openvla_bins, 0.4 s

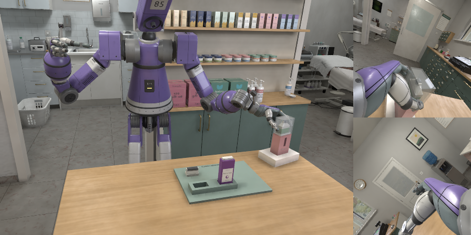R -371 -263 977, 93 18 -31, -35 29 -89, 96, tips 15 -12 123, 21 106 124, 4 106 125, -13 107 122. L 465 42 1162, 38 78 -49, -88 15 -44, 63, tips 18 -7 125, 25 -86 125, 8 -86 125, -10 -43 56. Base. Camera 1438, 3 -94 -35

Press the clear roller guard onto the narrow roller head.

128 128 128 128 128 128 255 128 128 128 128 128 128 128 128 128 128 128 128 127 135 131 128 128 128 129 128 128 128 128 128 128 128 128 128 128 128 128 128 128 128
